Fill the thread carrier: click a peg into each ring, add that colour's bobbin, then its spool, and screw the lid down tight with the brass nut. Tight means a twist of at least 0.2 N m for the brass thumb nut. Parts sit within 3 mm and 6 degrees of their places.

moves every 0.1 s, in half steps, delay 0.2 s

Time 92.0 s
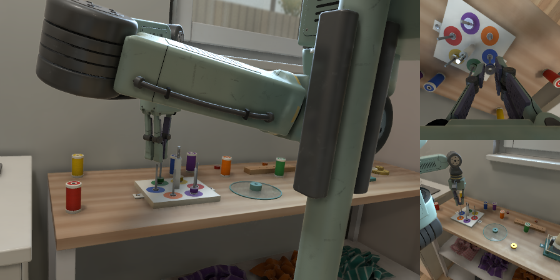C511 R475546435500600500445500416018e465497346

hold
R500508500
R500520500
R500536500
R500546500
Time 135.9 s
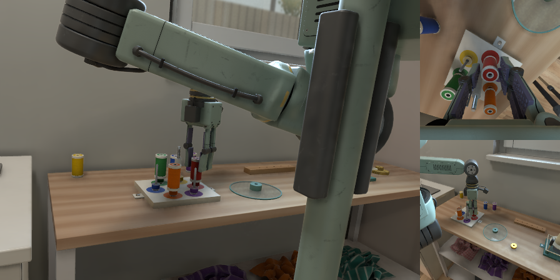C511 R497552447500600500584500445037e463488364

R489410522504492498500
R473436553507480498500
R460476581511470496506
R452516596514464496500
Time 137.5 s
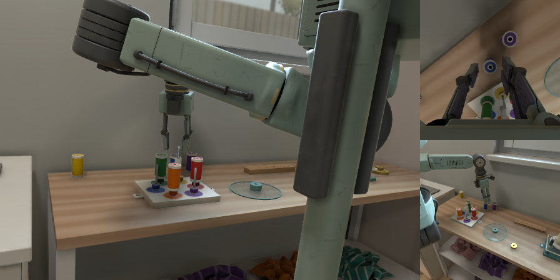C511 R482549478503598517599500485042e462489379

R502540501
R500536500
R501528498
hold
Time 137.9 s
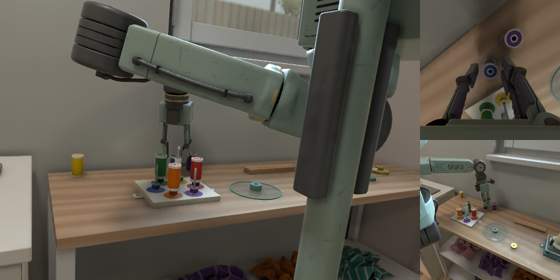C511 R482557478503598517599500485042e462492379

R500504500
hold
R500500500500500500480
hold
hold
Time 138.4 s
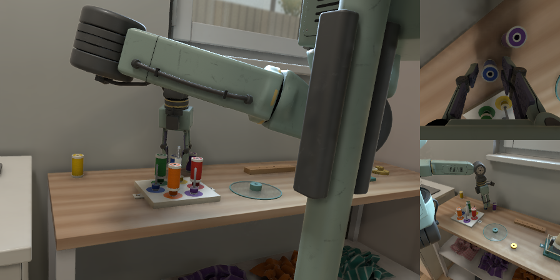C511 R482559478503598517599500485042e461493379

hold
hold
hold
hold
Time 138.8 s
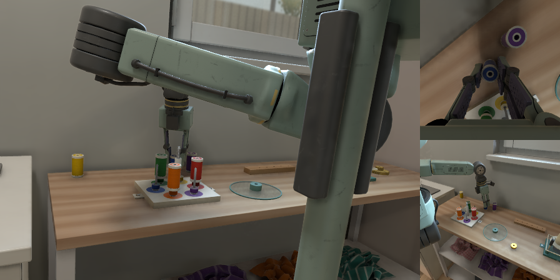C511 R482559478503598517599500485026e461493379

hold
R500490500
R500474497
R498444487500494500500
R495422475500488500500
R492414451499480502500
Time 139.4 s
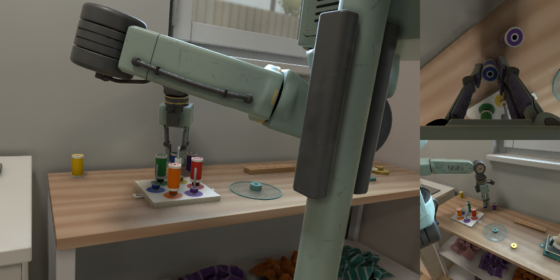C511 R482556478503598517599500486026e461492379

R488424431497474500500
R485436413498468499500e517468415
R484450405498466499500e510502408
R483468396498464499500e514514401
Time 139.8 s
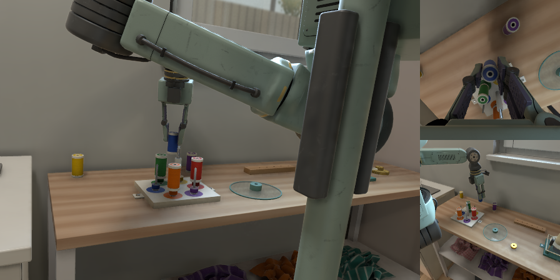C511 R480539467499599517600500501026e464483369

R483486396498464499500e522510400
R484502399500466500500
R486514412500472500500
R490526441498482499500
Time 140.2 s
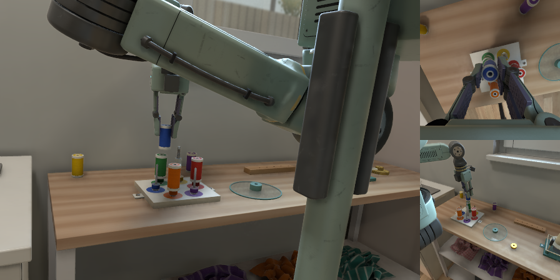C511 R476534446495598517597500526026e468484349

R493530471498490499500
R499520492
R500508497
hold
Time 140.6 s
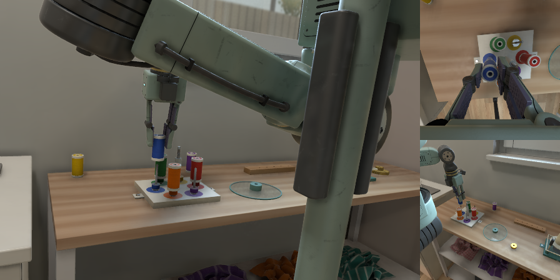C511 R475538436494598516593500537026e472486336

hold
R499508502
R499518502
R500528500
R500536500
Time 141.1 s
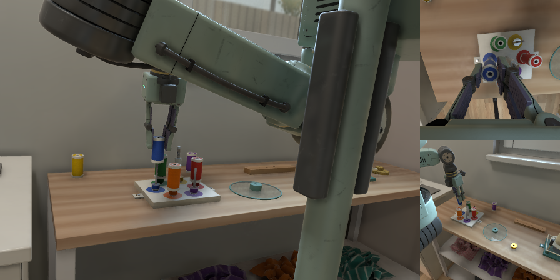C511 R475539435494598516593500537026e472486336

R500544500
R500546500
R500540500
R500526500
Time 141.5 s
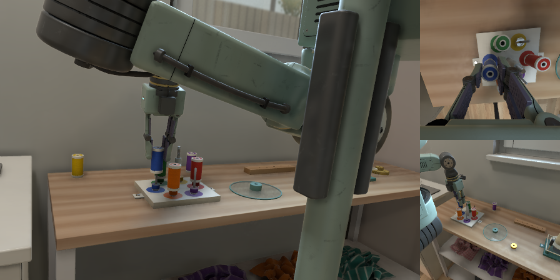C511 R474546435494599516593500537026e471489336

R501514498
hold
R500502500
hold
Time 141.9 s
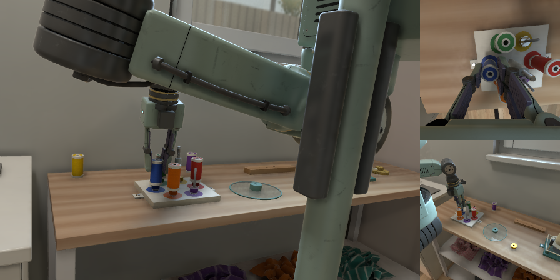C511 R474552435494598516593500537026e471492335

R500502500500500500511
hold
hold
hold
hold
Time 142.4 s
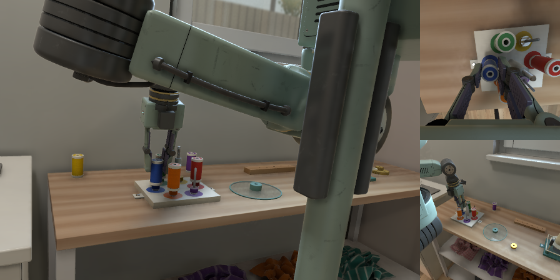C511 R474552435493598516593500537031e471492335

hold
R500476500
R502448501
R500418506500502500500
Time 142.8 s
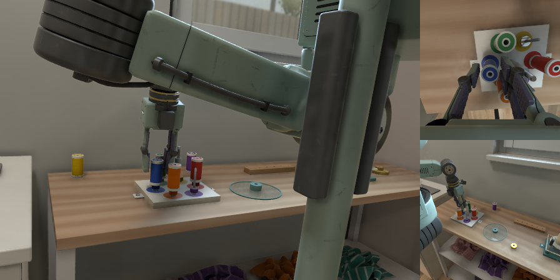C511 R475552435494598516593500537037e471492335

R504406517500506500500
R517426548501518498500
R528458582504530498505
R534492602507538498500
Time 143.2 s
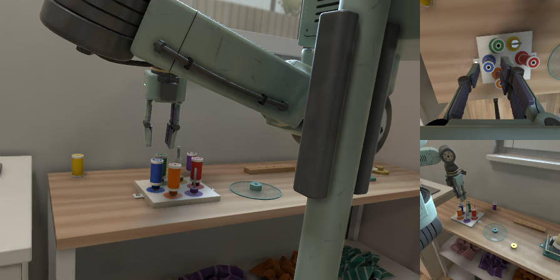C511 R475536438494598517594500534037e472486337

R535514606507538498500
R535528606508538499500
R535534606510538501500
R534538605510538501500
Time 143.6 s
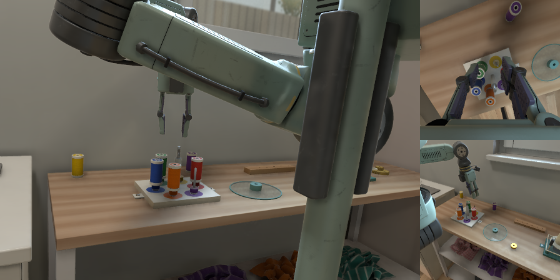C511 R482534458500598521600498509042e466485354

R534538602510538501500
R533540600511538502500
R530538588511532502500
R519536561507522501500
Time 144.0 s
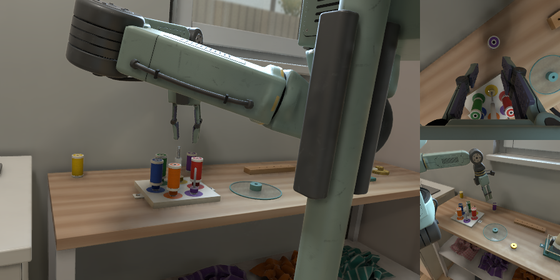C511 R489542479507596526598498482042e462491374

R510532532504512501500
R504522511
hold
R500502500
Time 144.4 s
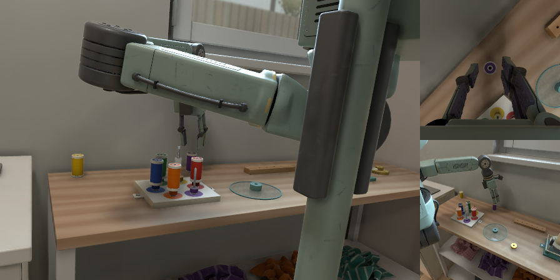C511 R493549490510595529595500469042e461497386

hold
R498504499
R498512499
R500526500
R500536500
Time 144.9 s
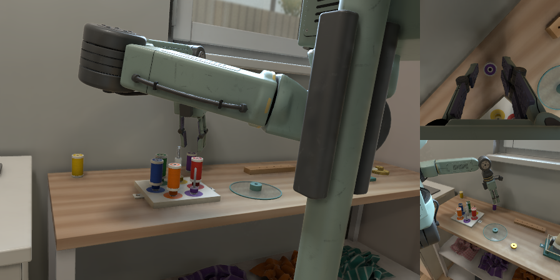C511 R493549490510595529595500469042e461498386

R500540500
R501536498
R500526500
R500512500
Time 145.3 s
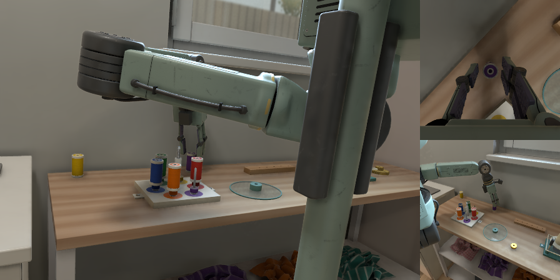C511 R493556490510595529595500469042e461501386

R500504500
hold
R500500500500500500480
hold
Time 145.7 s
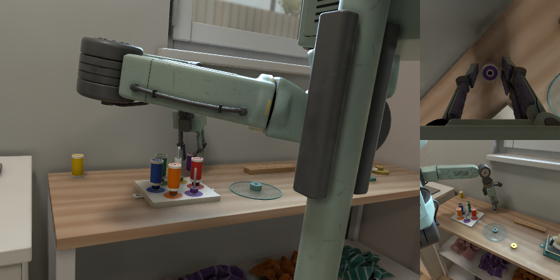C511 R493559490510595529595500469042e460502386

hold
hold
hold
hold
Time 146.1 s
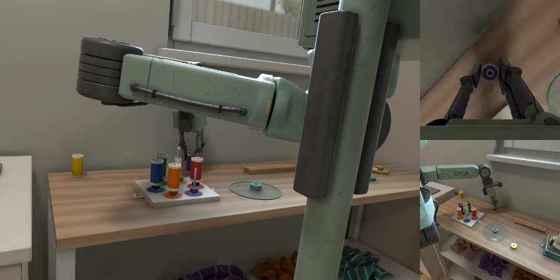C511 R493559490510595529595500469028e460502386

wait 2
R500488500
R501474496
R501458472
R504446443
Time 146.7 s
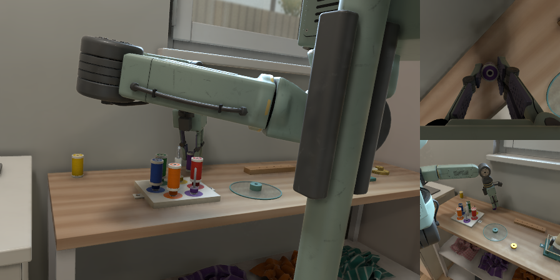C511 R493558490510595529595500469026e460502386

R505438420
R508440414
R507442411
R506442407
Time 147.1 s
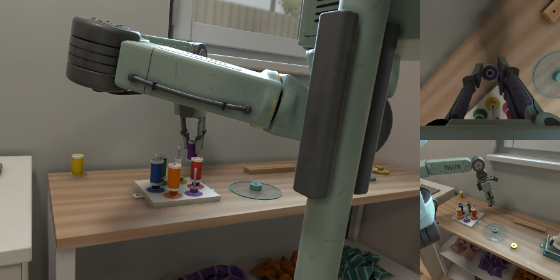C511 R494547478509595530595501469026e460497376

R507446406
R508452404e517500412
R508466399
R507482396
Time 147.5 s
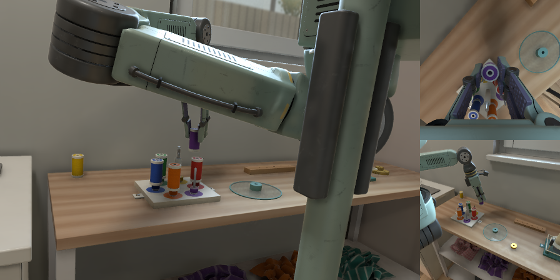C511 R495535459509595530595501469026e463493358

R508506402
R507526414
R504536443
R502534473
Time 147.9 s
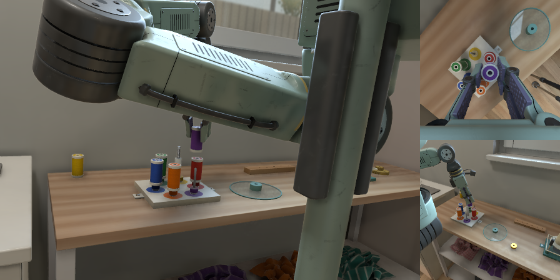C511 R496533439509595530595501469026e468496339

R501522493
hold
hold
hold
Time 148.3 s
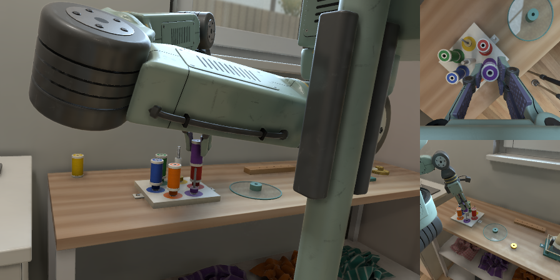C511 R497539434510595529595500469026e471502330

R499508502
R499518502
R499528502
R500534500
R500544500
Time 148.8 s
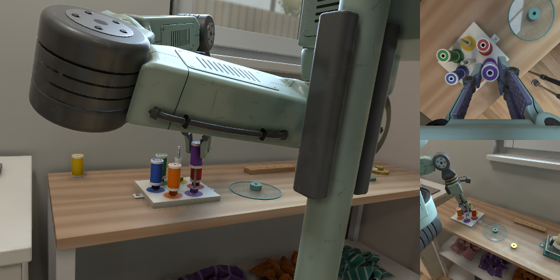C511 R497541434510595529595500469026e471503330

R501548498
R500538500
R498524499
R498512499
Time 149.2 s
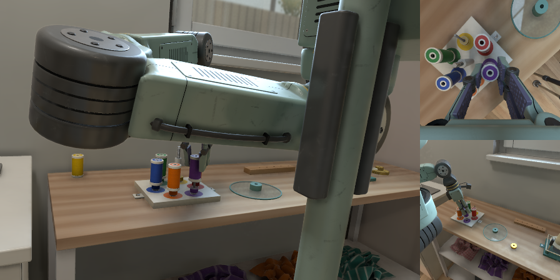C511 R497549434510595529595500469026e471507330

hold
hold
R500500500500500500511
hold
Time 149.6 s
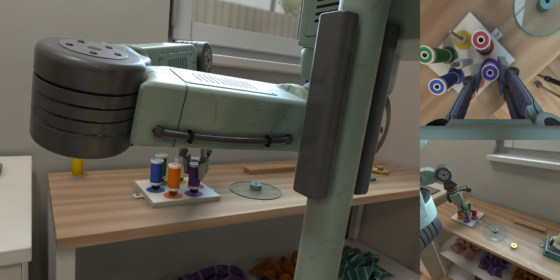C511 R497552434510595529595500469026e471509329

hold
hold
hold
hold
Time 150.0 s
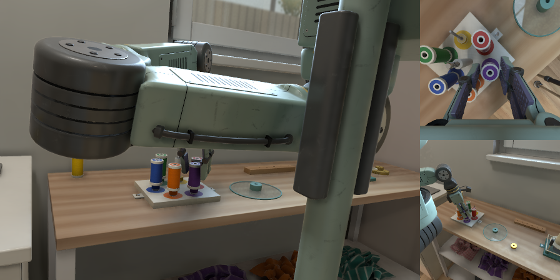C511 R497552434510595529595500469037e471509329

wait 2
R500476500
R500450500
R497418500
R488406505
R459420515501504498500
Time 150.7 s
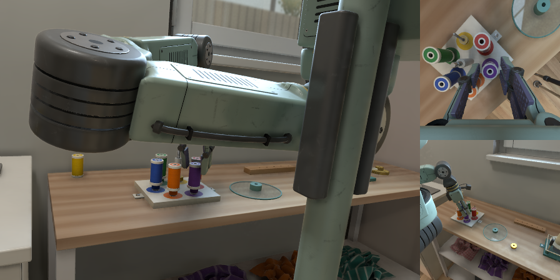C511 R497547434510595529595500469037e471506329

R427450524503508497505
R405488532503510497500
R395512534504512498500
R391524535504512498500
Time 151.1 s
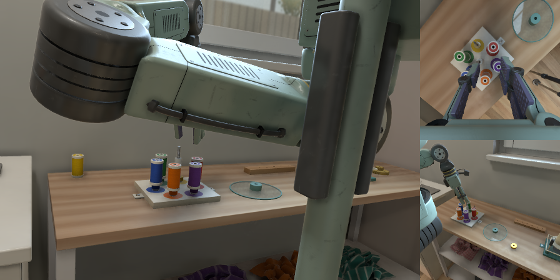C511 R489532436511595530594500466038e470501333

R392526534503510500500
R391528535504510501500
R392528534504510501500
R394526535504510501500
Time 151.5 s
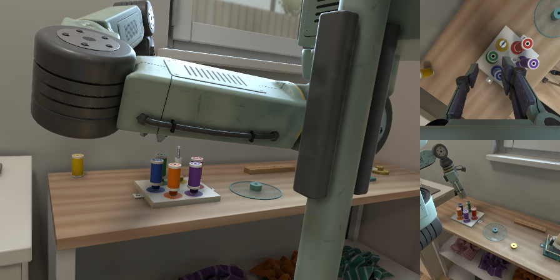C511 R467535443516594531591498459042e466506339

R391526535504510501500
R391526535504510501500
R392528534504510501500
R398526534506508500500
